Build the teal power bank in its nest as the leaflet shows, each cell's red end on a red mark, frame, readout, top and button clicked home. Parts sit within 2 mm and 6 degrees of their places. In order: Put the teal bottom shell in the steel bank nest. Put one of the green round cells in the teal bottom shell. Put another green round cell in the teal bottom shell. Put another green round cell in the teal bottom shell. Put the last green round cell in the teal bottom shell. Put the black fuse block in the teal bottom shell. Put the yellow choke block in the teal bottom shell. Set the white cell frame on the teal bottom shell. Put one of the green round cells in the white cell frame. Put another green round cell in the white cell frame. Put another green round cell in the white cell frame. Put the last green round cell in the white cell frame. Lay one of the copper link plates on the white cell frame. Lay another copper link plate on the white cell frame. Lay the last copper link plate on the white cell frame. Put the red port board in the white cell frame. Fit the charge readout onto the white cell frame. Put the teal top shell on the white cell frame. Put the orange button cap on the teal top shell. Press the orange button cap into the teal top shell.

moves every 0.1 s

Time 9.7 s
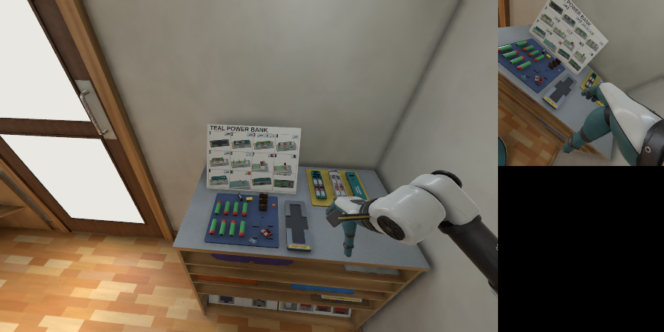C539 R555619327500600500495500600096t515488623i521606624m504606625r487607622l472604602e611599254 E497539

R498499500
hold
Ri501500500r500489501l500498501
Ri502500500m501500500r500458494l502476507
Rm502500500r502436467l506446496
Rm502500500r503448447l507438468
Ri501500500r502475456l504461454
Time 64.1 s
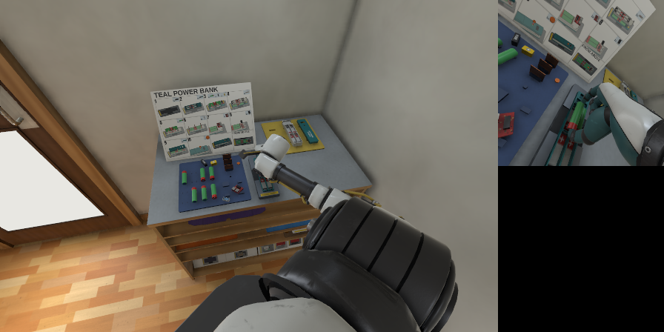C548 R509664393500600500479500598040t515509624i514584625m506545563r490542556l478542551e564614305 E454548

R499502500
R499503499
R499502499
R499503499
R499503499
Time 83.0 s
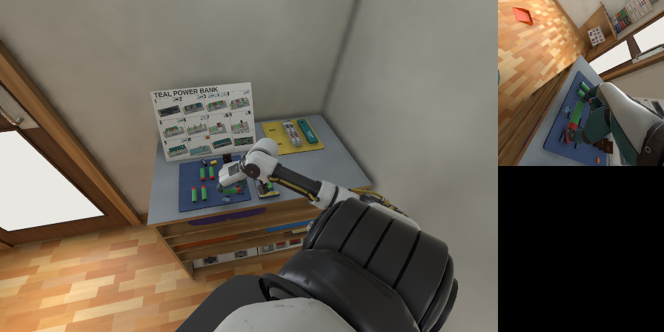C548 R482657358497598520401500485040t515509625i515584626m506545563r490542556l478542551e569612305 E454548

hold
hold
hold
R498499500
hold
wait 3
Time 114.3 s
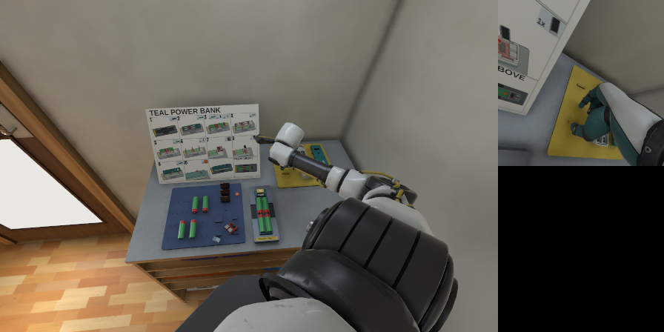C548 R533663396504599487521512597021t515522624i515572626m506543574r490540566l479539560e573603311 E454548

R525499503511532501500
R524499501510529503500
R521500500508524503500
R515501500506517502500
R508501500503510501500
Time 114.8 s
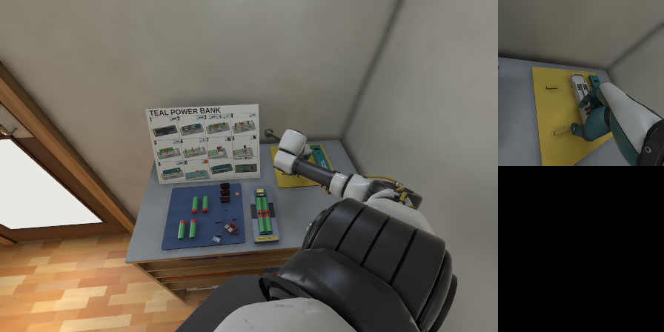C548 R544663398497600502561500579021t515522624i515572626m506543574r490540566l479539560e575603309 E454548

hold
hold
hold
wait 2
R498498499
hold
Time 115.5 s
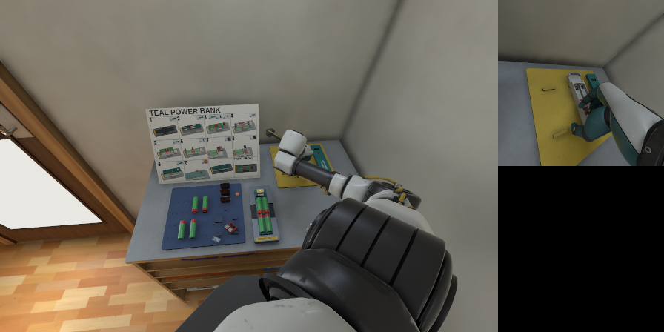C548 R545664398497600503564500577021t515522624i515572626m506543574r490540566l479539560e574603309 E454548

hold
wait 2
Rt500496501i500505501m500500505
Rt500486502i502515502m499504522
Rt500475501i505526500m498525543
Rt500472498i505527497m498550545
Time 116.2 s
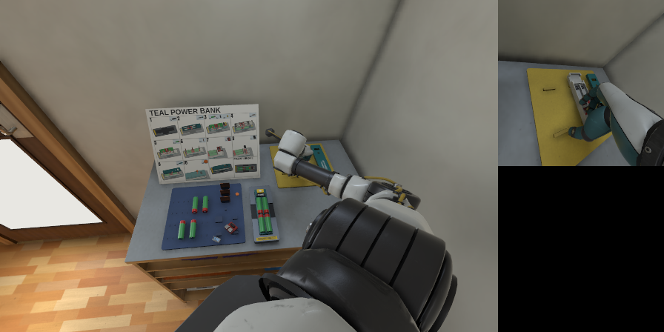C548 R545663398497600503564500577043t515509626i517587628m505547597r490540566l479539560e574604309 E454548

Rt500479496i506519496m501558528
Rt500489497m502537508
Rm502520500
Ri501501500m501507500
hold
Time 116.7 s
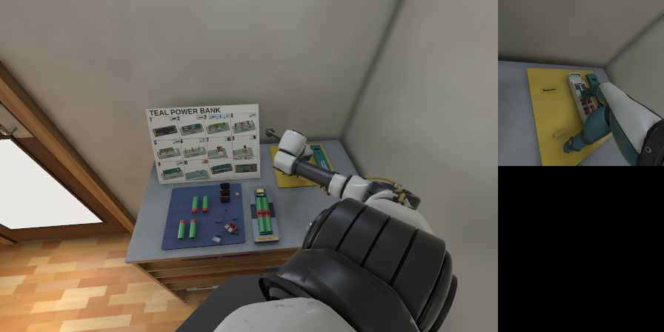C548 R545663398497600503564500577096t515488623i523606624m506605625r490540566l479539560e574604309 E454548

R500498500500501500500t500511502i501492502m500493500
R502495502500505500500t500517502i500483502m500488500
R505491504500511500500t500516501i500485501m500489500
R509492508499518499500t500511500i500489500m500488500
R512495511499524499500t500503500i500497500m500489500
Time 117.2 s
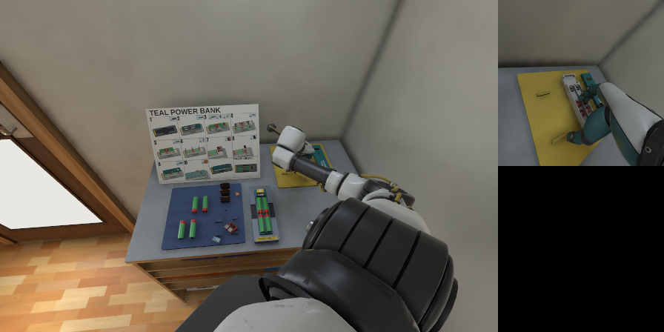C548 R547661400498600503574500567071t515505625i523589626m506593626r490540566l479539560e570605311 E454548

R514499513498529499500t500504500i500496500m500495500
R516499515498532499500i500496500m500495500
R515498514498532499500t500507500i500499500m500499500r500500499l500500499
R514498512499528499500t500501500i500499500m500498500r501500500l500500499
R511500508499521499500t500507500i500496500m500496500r500500499
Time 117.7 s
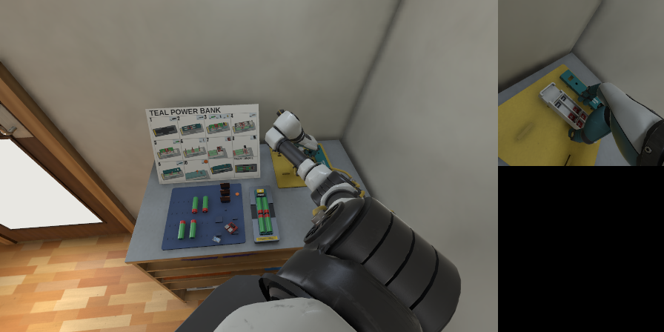C548 R555661407499600500597501523060t515511625i523586626m506585626r490540566l479539559e549609321 E454548

R507501504499514499500t500498500i500499500m500499500r500500501l500500501
R504500501500508499500l500500501
hold
hold
hold
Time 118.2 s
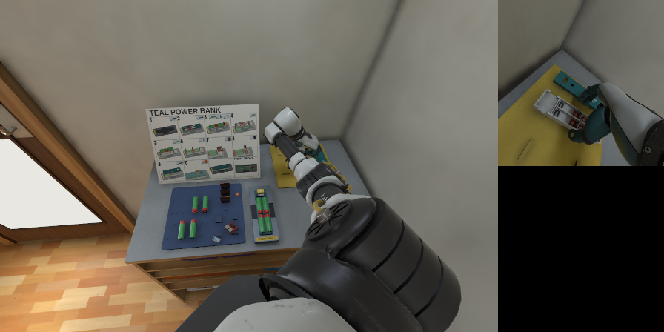C548 R557662408500600500600500509060t515509625i524584626m506584626r490540567l479539560e542607325 E454548

R500498499500500500500
hold
hold
hold
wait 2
R500497497
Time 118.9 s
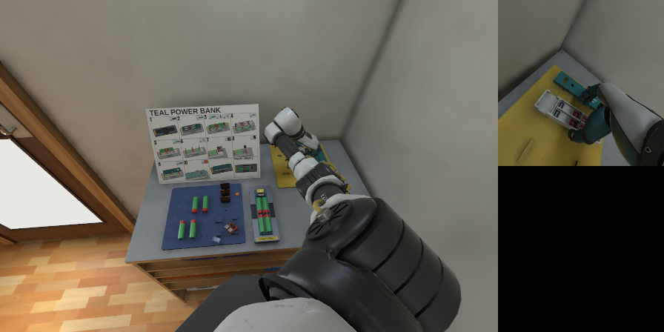C548 R557662408500600500600500509060t515509625i524584626m506584626r490540567l479539560e542607325 E454548

hold
hold
hold
R500503498
R500508498
R500510497
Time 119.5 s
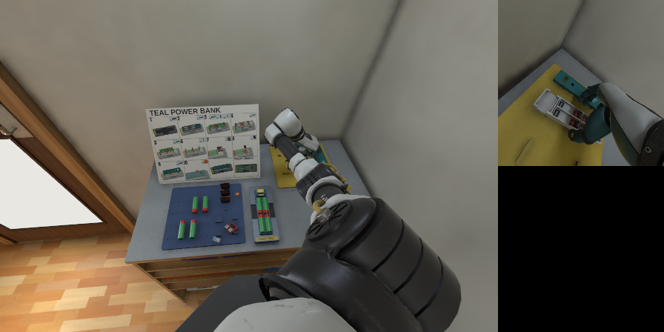C548 R557664408500600500600500509060t515509625i524584626m506584626r490540567l479539560e542608325 E454548

R500509497
R499508497
R499508497
R499506498
R500504498
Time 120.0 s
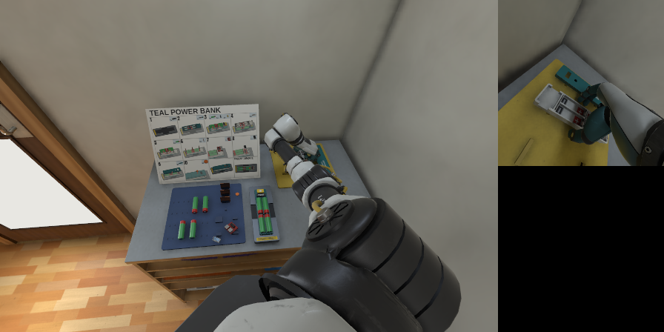C548 R557669407500600500600500509060t515509625i524584626m506584626r490540567l479539560e539609324 E454548

R500501499
hold
hold
hold
Rt500504500i500496500m500495500
hold
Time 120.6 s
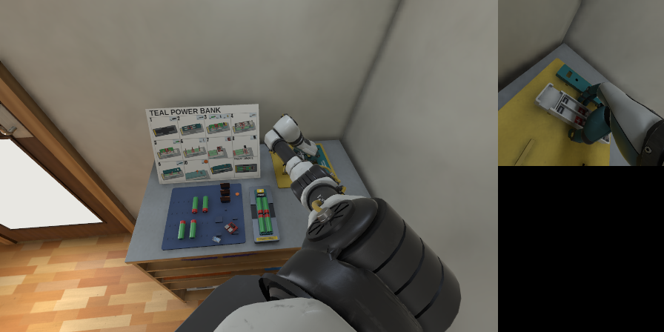C548 R557670408500600500600500509059t515510625i524584626m506583626r490540567l479539560e539609324 E454548

Rm500495500
Rt500504500i500495500m500495500
Rt500504500i500495500m500495500
Rt500504500i500495500m500495500
Rt500504500i500494500m500494500
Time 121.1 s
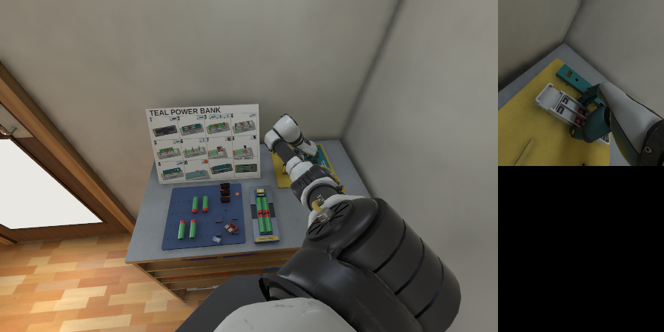C548 R557670408500600500600500509045t515516625i523576626m506575626r490540567l479539560e539609324 E454548

Rt500500499i500494500m500499500
Ri500497500
Rt501513498i500495499m500494498r500500498l500500499
Rt502526495i499490497m500488496r500500497l501500497
Rt503534491i498485496m500484495
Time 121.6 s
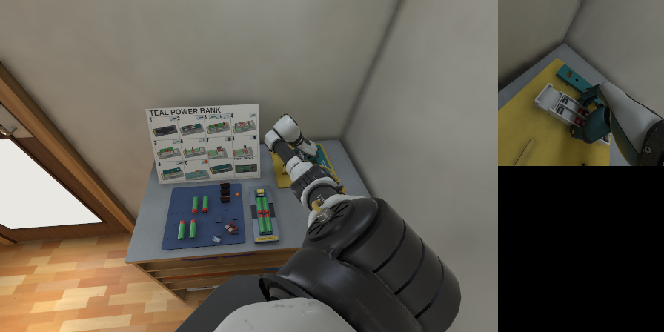C548 R557670408500600500600500509041t515517624i524573625m506573625r490540564l479539558e539609324 E454548

R498492497r500500497l501501497
R496483495501499500500i498484496m499484495r500500497l501500497
R490478488501498500500r500500497
R479481477500495500500r500500497l500500498
R471488466499493500500t502532491r500500497l500500498
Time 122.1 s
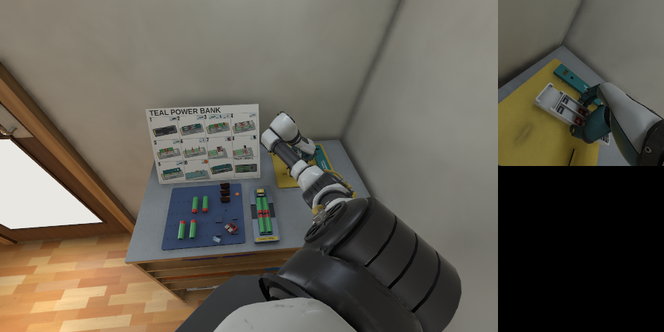C548 R551663402500600501599500514040t515518624i523573625m506573625r490540560l479539554e546611320 E454548

R469494459499492500500
R468497459500492500500r500501497l500501498
R464499463500491501500
R460499473499492501500
R458499485499493500500
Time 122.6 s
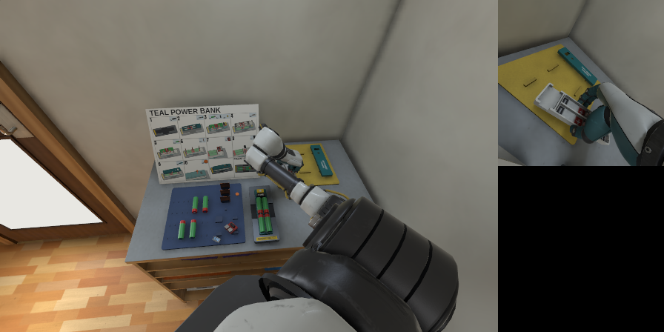C548 R534663386500600501596500527040t515518624i523573625m506573625r490541557l479540552e552619309 E454548

R461500496499495500500i499484496r499501499l500501499
R470502500499496500500
R480501501500497500500
R491500500r500502499
hold
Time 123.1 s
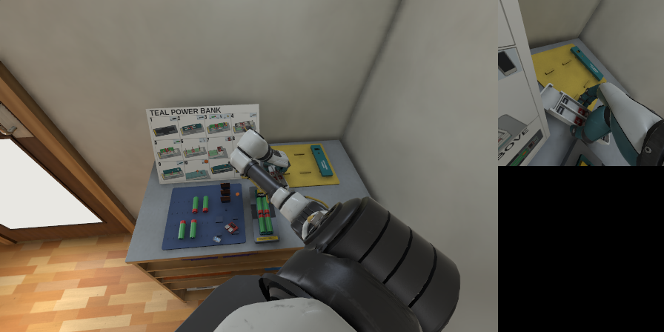C548 R524663386500600500595500532040t515518624i524573625m506573625r490543556l478541551e539624307 E454548

hold
hold
hold
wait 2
R500499500
hold
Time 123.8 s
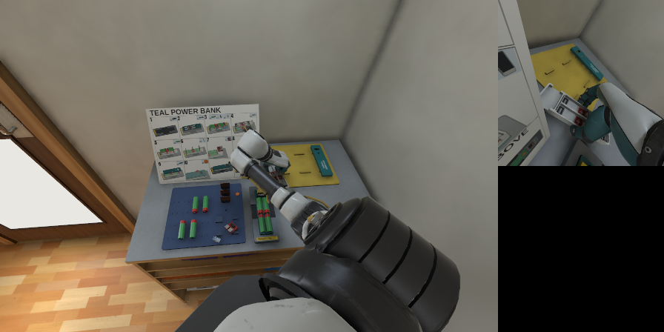C548 R524664386500600500595500532040t515518624i524573625m506573625r490543556l478541551e539624307 E454548

R499498500
hold
hold
hold
B500506495
B499516486
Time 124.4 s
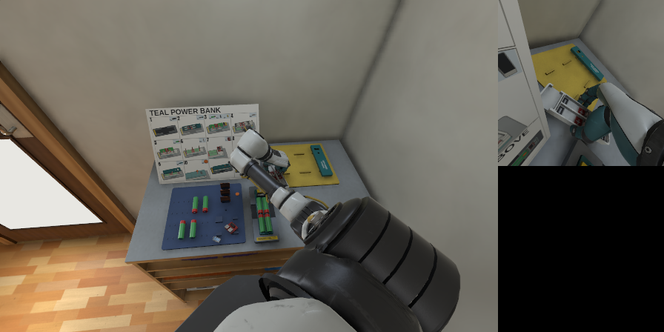C548 R523664386500600500595500532040t515518624i524573625m506573625r490543556l478541551e539623306 E454548

B499527475
B499537466
B499547457
B499554450
B500560445
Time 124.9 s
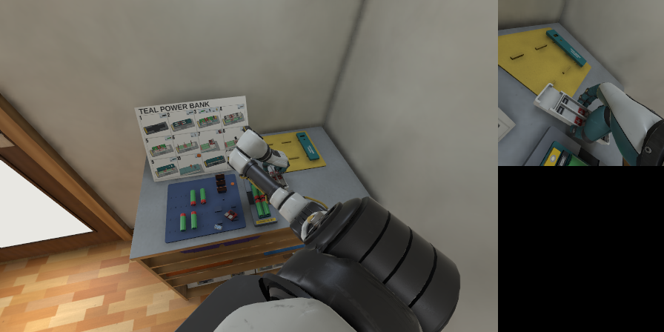C548 R523663385500600500595500532040t515518624i524573625m506573625r490543556l478541551e538624306 E454548

B500562442
B500564441
B500566439
B499561444
B497554451
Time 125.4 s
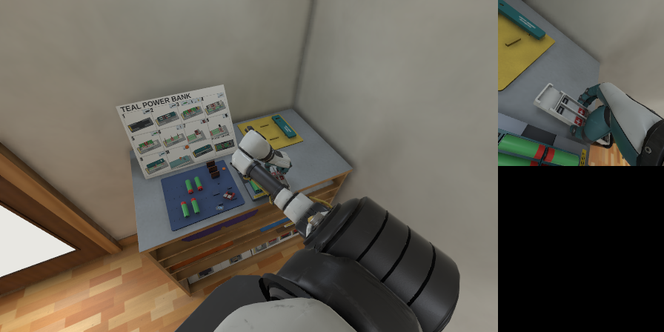C548 R525663385500600501595500533040t515518624i524573625m506573625r490543556l478541551e542623307 E454548

B498547457
B500536466
B501527475
B501517485
hold
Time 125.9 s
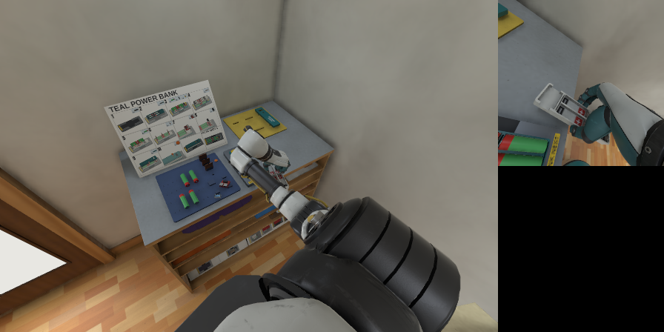C548 R525664386500600500595500532040t515518624i524573625m506573625r490543556l478541551e541623308 E454548

hold
hold
hold
hold
hold
